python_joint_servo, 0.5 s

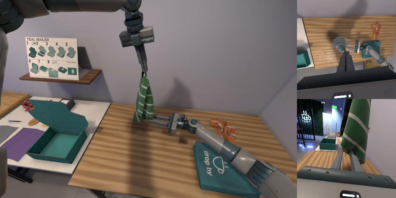R joints 41 27 -62 80 -47 34 -90, 649 58 1062, 20 97 -14, 98 -20 1, 30. L joints 126 26 -113 86 124 -77 57, 654 103 1419, 9 -18 -98, 6 -98 18, 2. Torso joints 932. Base. Head 8 40. Camera 141 12 1667, 76 11 -65, 14 -99 0
right.servo_j([0.712, 0.469, -1.076, 1.399, -0.821, 0.592, -1.571])
right.gripper.move(0.030)
left.servo_j([2.199, 0.455, -1.967, 1.505, 2.168, -1.335, 0.992])
left.gripper.move(0.002)
torso.move(0.932)
base.move(0.000, 0.000, 0.000)
head.move(0.141, 0.697)

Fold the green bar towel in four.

left.servo_j([2.199, 0.456, -1.967, 1.506, 2.168, -1.335, 0.991])
base.move(0.000, 0.000, 0.001)
head.move(0.138, 0.699)
